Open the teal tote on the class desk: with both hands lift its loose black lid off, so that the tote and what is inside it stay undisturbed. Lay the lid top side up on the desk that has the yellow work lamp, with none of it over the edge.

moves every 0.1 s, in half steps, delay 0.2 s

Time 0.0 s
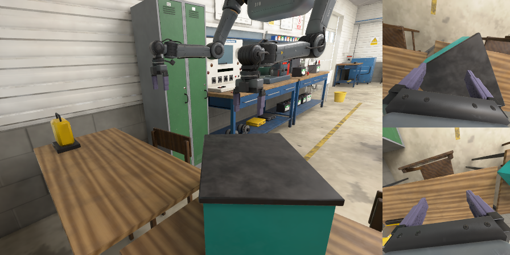C518 R456534528500600500569500427094e537484568 L556551440500600500568500427094e635490484

hold
B499495506
B498483521
B497468538
B496457551
B495453556
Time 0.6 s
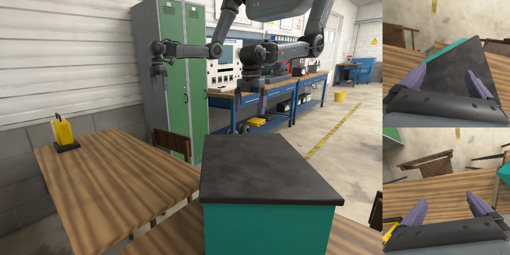C518 R454534523500600500573500432094e532484568 L558551442500600500573500432094e634490490

B495456553
B496465542
B498480525
hold
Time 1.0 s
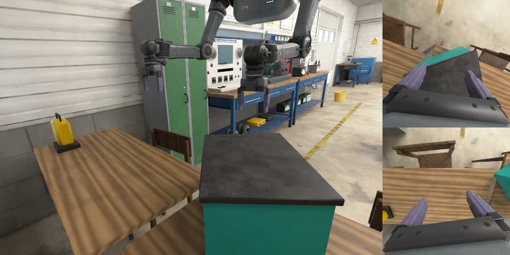C518 R447533512500600500583500444094e517484569 L563551448500600500583500444094e631490508

hold
hold
hold
hold
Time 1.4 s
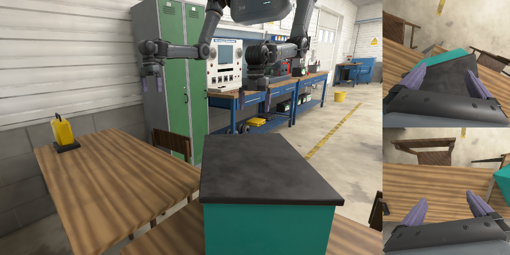C518 R447534510500600500584500445094e516484568 L564551448500600500584500445094e631490509

hold
R509490475498488505460 L507486486495506498460
R520480449494474511460 L516474472490514496460
R526478433493468514460 L521466461489516494460
R526478433493468514500 L522464463489518494500
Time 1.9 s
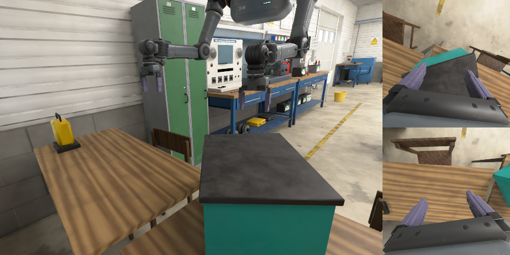C518 R448532507497600499587502451094e518484568 L565549446501600497582497442094e633490507

R525474429493466514500 L521464461487518495460
R527474428493466514460 L521464461486518493460
R528472430493466514460 L521464461486518493460
R525472429491466515460 L521464461487518495470
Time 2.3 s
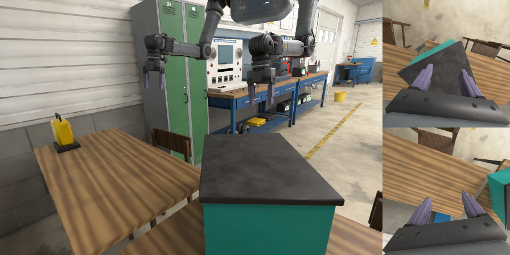C518 R454527491488599491596510474058e519484565 L570541438505599487573488432049e638490501

R525474429492466516460 L521464461489518494500
R528474430493466516469 L521462461489518494500
R528474430493466514500 L519462462487518495500
R528474430493466514500 L521464461486518493500
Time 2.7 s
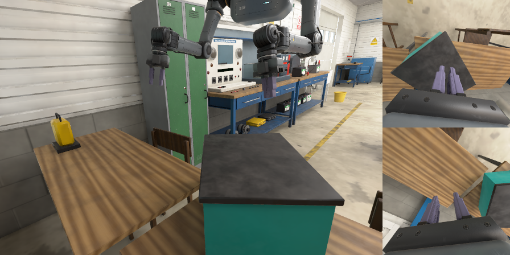C518 R460521476479596482598521499021e518482561 L574533429507597477561477424012e642488496

R529474430493466514500 L521464461486516493500
R529472428491466515500 L519464462487516495500
R529472430491466515500 L519462462487518495500
R528474430493468514500 L521464461487518495500
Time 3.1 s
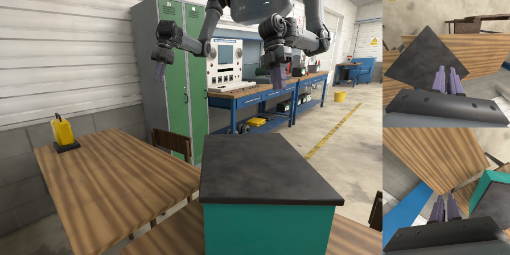C518 R467515460475592470592532523012e517479556 L579524420508594465550466420012e648486491

R529474428493466514500 L521464461487518495500
R529472430493466514500 L519462462487518495500
R530472431493466514500 L519462462487518495500
R529472430493466514500 L519462462488518492500
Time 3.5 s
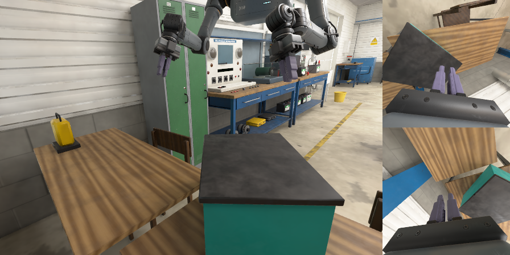C518 R473509444474587459578544544012e514474550 L583516412506589455536456418012e653484487

R531474429491466515500 L519462462488518492500
R531472429491466515500 L518462460487518495500
R530472431493466514500 L519464462487518495500
R532472431493466514500 L517462463487518495500
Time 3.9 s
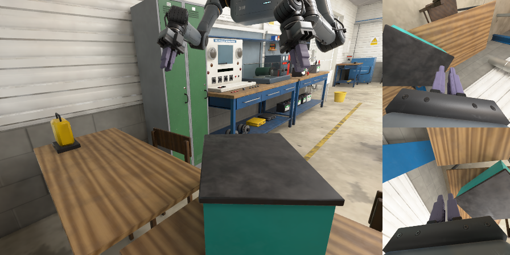C518 R480503428477582447559555559012e513467542 L588508403504584446522447418012e657482483

R532472431493466516500 L519462462487516495500
R532472431493466514500 L520462464487516495500
R532472431491466515500 L517462463486518493500
R531474433491468515500 L519462462486518493500
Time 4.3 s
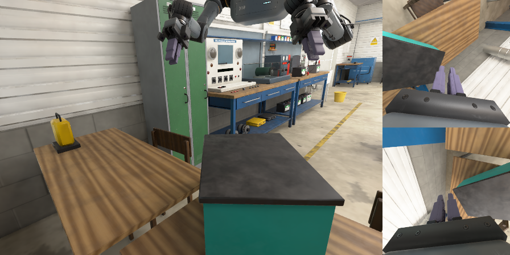C518 R487496412483577438535563569012e512456532 L592499395500578438509438422012e662479480

R529476438493470514500 L519466466488516496500
R524478447496474510500 L515472472490514496500
R514488471498486505500 L507484484
R505494491499496503500
